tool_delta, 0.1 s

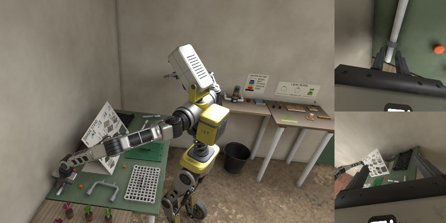R 49 756 1693, -91 11 -39, -29 48 83, 110. L -515 1036 772, -34 94 0, 93 34 -12, 25. Base. Camera 1073, 4 55 84, 100 -6 0

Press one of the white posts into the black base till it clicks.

R500500500 L501501512 B500500500
